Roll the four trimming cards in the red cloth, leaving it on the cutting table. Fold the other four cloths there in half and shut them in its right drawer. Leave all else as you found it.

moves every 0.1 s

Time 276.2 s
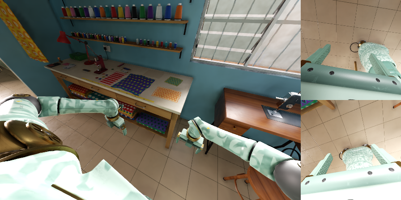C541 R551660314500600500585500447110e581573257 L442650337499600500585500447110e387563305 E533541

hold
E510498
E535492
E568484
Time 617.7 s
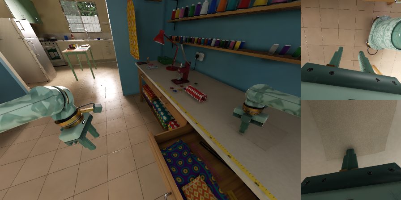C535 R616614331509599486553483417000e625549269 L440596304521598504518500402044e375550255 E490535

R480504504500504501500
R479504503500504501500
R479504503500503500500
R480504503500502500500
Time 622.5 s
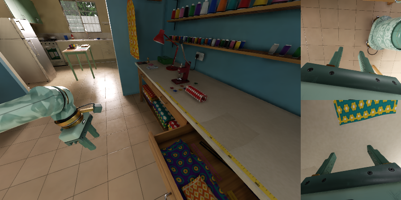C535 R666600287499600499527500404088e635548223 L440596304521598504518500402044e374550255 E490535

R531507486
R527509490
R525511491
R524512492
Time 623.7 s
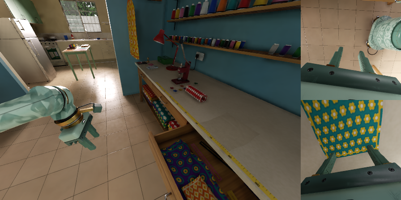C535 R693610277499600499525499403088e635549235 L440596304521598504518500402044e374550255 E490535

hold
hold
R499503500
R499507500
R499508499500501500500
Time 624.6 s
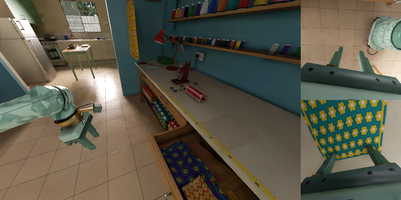C535 R692613277500600500525500403088e635549234 L440596304521598504518500402044e374550255 E490535

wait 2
R500500500
R500501500
R500501500
R500502500
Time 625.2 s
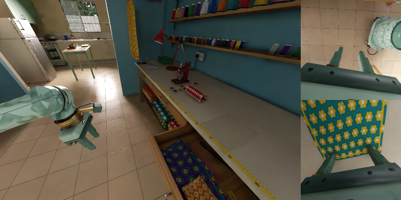C535 R692614277500600500525500403088e635549234 L440596304521598504518500402044e375550255 E490535

hold
hold
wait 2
R495501499
R490502498
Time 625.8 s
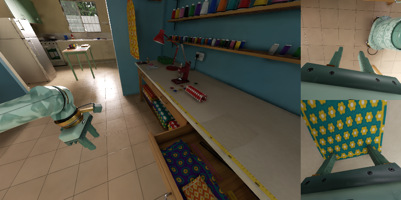C535 R691614277500600499525499403088e635549233 L440596304521598504518500402044e374550255 E490535

R487502496501499500500
R486501497
R485502497
R484502497501499501500
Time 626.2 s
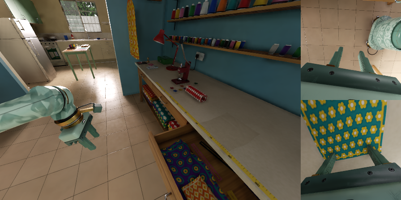C535 R685614276501600500526499403088e635549225 L440596304521598504518500402044e374550255 E490535

R484501497
R484502497
R483502497500499500500
R482502496
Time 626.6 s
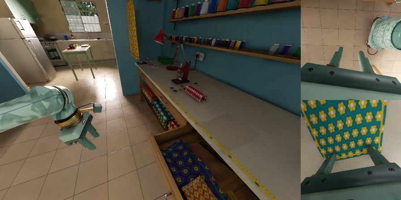C535 R679614275501600499527499404088e634548219 L440596304521598504518500402044e375550255 E490535

R482502496501499501500
R481502496
R481502496
R480502496500499501500
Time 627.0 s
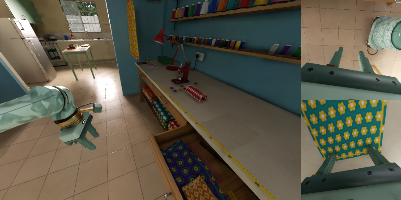C535 R671614273501600500528499404088e633547213 L440596304521598504518500402044e375550255 E490535

R480502496
R480502496501499501500
R480502496
R480502495500499500500
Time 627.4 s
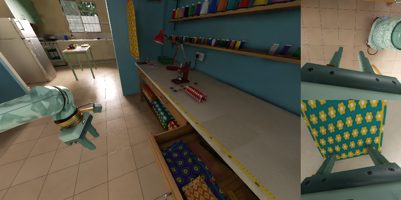C535 R663614272500600500530500405088e632545207 L440596304521598504518500402044e375550255 E490535

R479502495
R479502495501499501500
R479502495
R479502495500499501500
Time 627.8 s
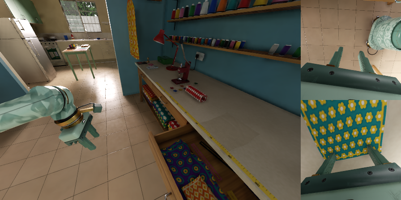C535 R655614270501600500531500405088e630543203 L440596304521598504518500402044e375550255 E490535

R479502496500499501500
R479502495501499501500
R479502495501499501500
R480502495
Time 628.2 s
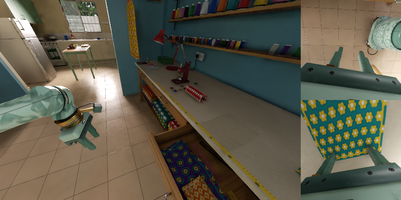C535 R645614267500600500533500406088e628541199 L440596304521598504518500402044e375550255 E490535

R481502495500499501500
R480502495
R480502495501499500500
R481502495501499500500
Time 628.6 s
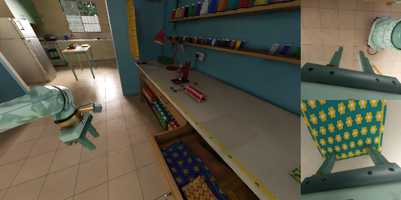C535 R637614265501600500534500406088e627538196 L440596304521598504518500402044e375550255 E490535

R482502495500499501500
R482502495500499501500
R483502494
R483502494
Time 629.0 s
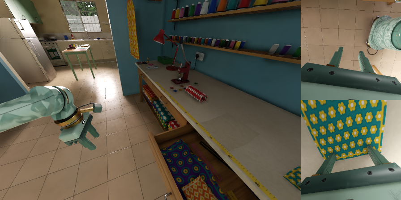C535 R630614263501600500536499407088e626536194 L440596304521598504518500402044e375550255 E490535

R483502495501499501500
R484502495
R485502495500499501500
R486502495
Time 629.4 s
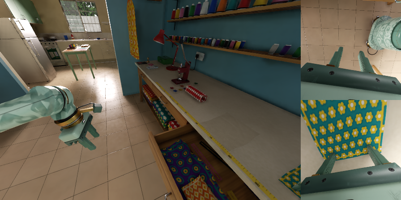C535 R623614261500600500537499407088e625535193 L440596304521598504518500402044e375550255 E490535

R486502495
R487502495
R492502497
hold
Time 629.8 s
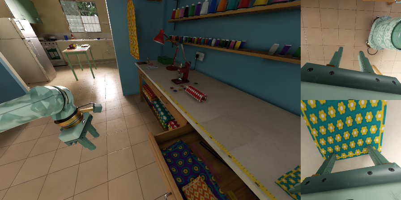C535 R618614259500600499537499407088e624534192 L440596304521598504518500402044e375550255 E490535

hold
hold
R500495499
R501489499501499500497
R504485498501497500497
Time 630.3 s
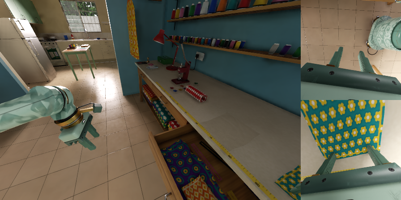C535 R618612259500600500537500407088e623532191 L440596304521598504518500402044e374550254 E490535

R507485497501495500492
R512484496502492500500e492501487
R515483495502489501491e492504487
R517484494502487501500
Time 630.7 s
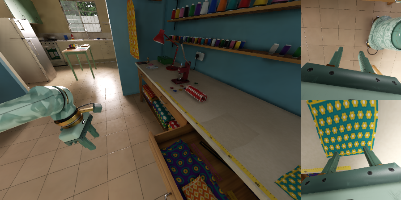C535 R623604258499600502548502413068e620532186 L440596304521598504518500402044e374550255 E490535

R518484494502487500491
R518483494502487500500
R518483494502487500491
R518483494502487500500e496505494
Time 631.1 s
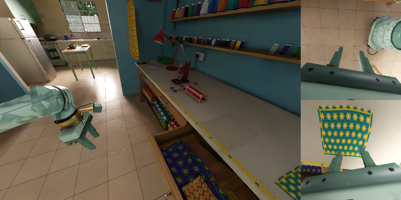C535 R631597255498600505565506424050e617532182 L440596304521598504518500402044e374550255 E490535

R517485494502488500500
R511491497501493500500
hold
R500500500
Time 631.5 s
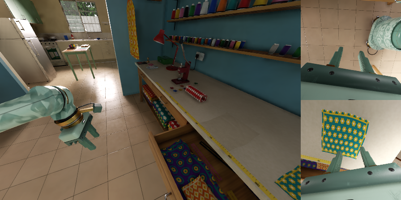C535 R636593254497600507573507432050e616533181 L440596304521598504518500402044e374550255 E490535

hold
hold
R500500501 B500500499
R499499503500499500500 B500501498
R499499504 B500501496
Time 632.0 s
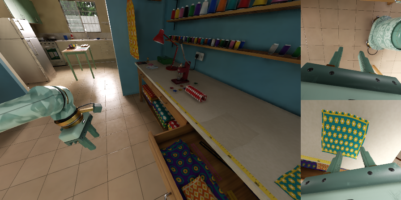C535 R636593255497600507573507432050e617533181 L440596304521598504518500402044e374550255 E490535

R499500506500499500500 B499501494
R499500508500498500500 B499502492
R498500510 B499503490
R497499512500498500500 B499503489
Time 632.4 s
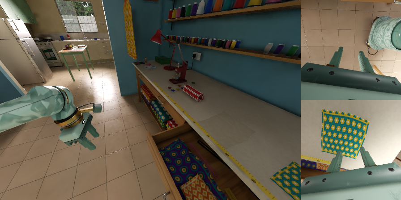C535 R635593257497600506575507434050e618532184 L440596304521598504518500402044e374550255 E490535

R497499513500497500500e508503510 B499503487
R497500514501497500500 B499503485
R496500516501497500500 B499504484
R495499517500497500500 B499505484
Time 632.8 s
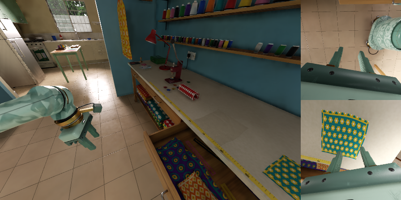C535 R633593264496600507578507438050e622533190 L440596304521598504518500402044e374550255 E490535

R494499519500496500500 B499505482
R494500520500496500500e510502518 B499505480
R494500521500496500500e510503518 B499505479
R493499521501496500500e509501519 B499505479
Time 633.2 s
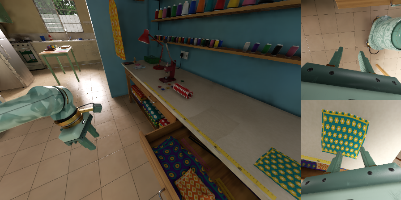C535 R631593272496600506581507441050e626533196 L440596304521598504518500402044e375550255 E490535

R492499522500496500500e510503521 B498505478
R491500522500495500500 B498506477
R491500523500495500500 B498506477
R490499523501495500500 B499506476
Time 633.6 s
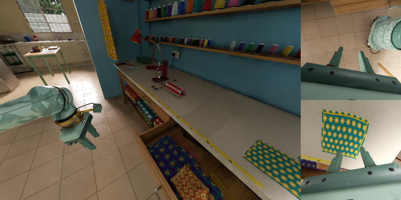C535 R627593282496600506585507447050e630534206 L440596304521598504518500402044e375550256 E490535

R490499524501495500500 B499506476
R490500523500495500500 B498506476
R489500522500495500500 B498506476
R488499522500496500500e505507524 B498506476
